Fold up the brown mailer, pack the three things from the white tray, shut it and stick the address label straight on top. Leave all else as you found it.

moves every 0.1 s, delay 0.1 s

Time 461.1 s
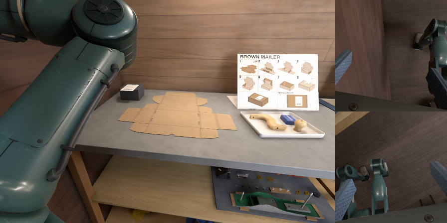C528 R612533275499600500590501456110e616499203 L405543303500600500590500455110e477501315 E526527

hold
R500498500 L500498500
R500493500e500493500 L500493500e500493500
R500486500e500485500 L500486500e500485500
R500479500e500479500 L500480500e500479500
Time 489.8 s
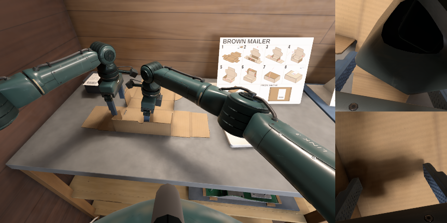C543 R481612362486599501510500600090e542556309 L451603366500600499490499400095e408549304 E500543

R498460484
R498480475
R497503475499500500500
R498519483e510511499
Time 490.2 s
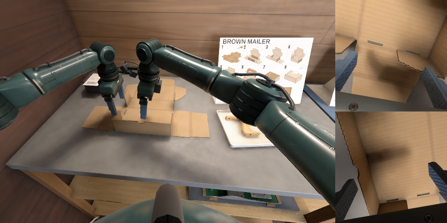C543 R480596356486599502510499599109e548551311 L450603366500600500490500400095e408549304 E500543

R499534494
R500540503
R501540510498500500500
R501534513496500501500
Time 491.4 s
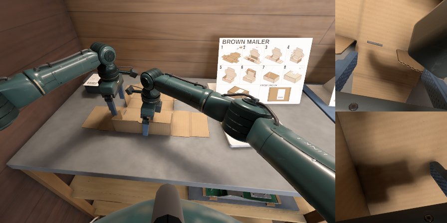C543 R480619357486599499510502600109e544561309 L450603367500600500490500400094e408550305 E500543

L501479517504500499500
L502479531507500499500
L503491541509500499500
L504502546509500499500
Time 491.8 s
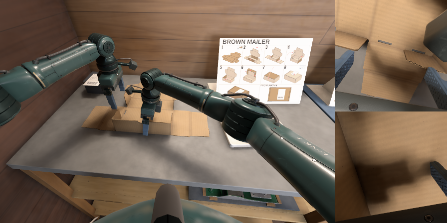C543 R480619357486599500510502600110e544561309 L451597373501600505491505401104e412547306 E500543

L504509545509500499500
L503523533508500500500
L501537519507500500500
L500546509
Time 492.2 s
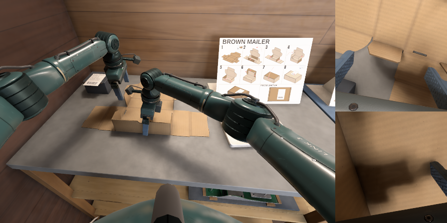C543 R480619357486599500510502599110e544561309 L453600389502598517491518402104e423547310 E500543

L499544504
L499529496
L498510489e481503495
L498493486498500500500
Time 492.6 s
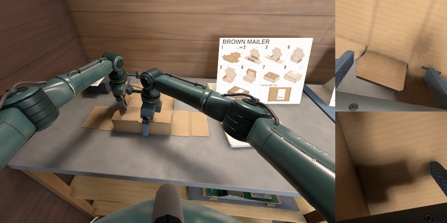C543 R480619357486599500510502599109e544561309 L453615390502598521490521403104e424555309 E500543

L498484484495500500500
L499481481490500501500
L499480479486500501500
L499481478483500501500
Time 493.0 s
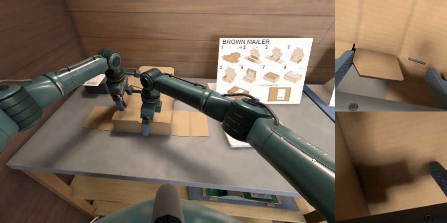C543 R480619357486599500510502600109e544561309 L452610384502599516490516402105e418552308 E500543

L498484476482501501500
L498489475486501501500
L497496475490500501500
L497502476495500500500
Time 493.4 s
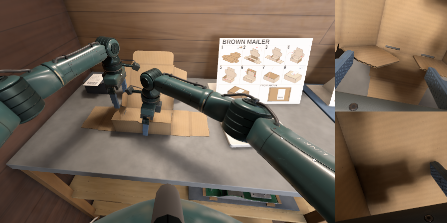C543 R480619357486599500510502600109e544561309 L451602375500600497490497401105e420548309 E500543

L497506478498500500497
L497510482501500500500
L498512488502500500480
L499511494502500500500e489501495
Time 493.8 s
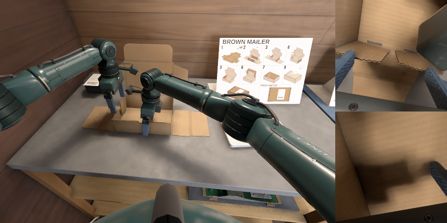C543 R480619357486599500510502600110e544561309 L450602367500600496490496401102e410550306 E500543

L499509499500500500473e496500498
L499507501499500500500
L500507501499500500500
L500505500
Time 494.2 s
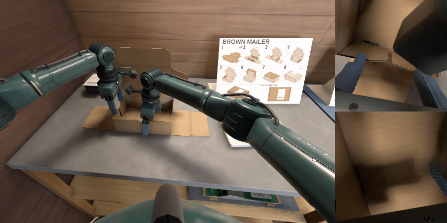C543 R480619357485599500510502600109e544561309 L450604365500600500490500400067e407550304 E500543

hold
hold
hold
R501488496
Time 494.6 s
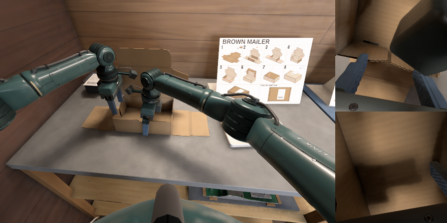C543 R480619357485599500510502600109e544561309 L450604365500600500490500401067e407550304 E500543

R501466493
R501447494e508474508
R506447496498500500460
R522459498499505499460
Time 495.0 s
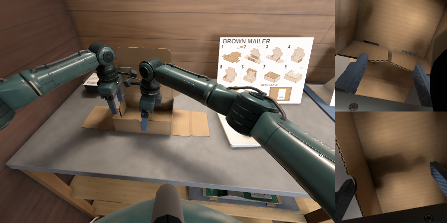C543 R480607355485599497510504599110e547556310 L450604365500600500490500401067e407550303 E500543

R539475497498512499460
R551488497498525498460
R555496497497537497460
R557501497497543496460e550503493
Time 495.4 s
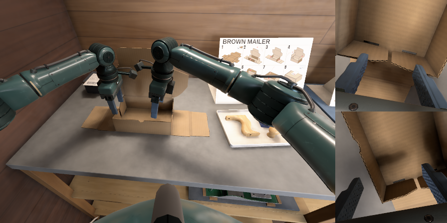C543 R494594354486599498527505596082e561552312 L450604365500600500490500401066e407550303 E500543

R558504499497544496460e547504490
R557507502497544496460e541506488
R555512505497544496460e535508487
R554515506497544496460e531507487
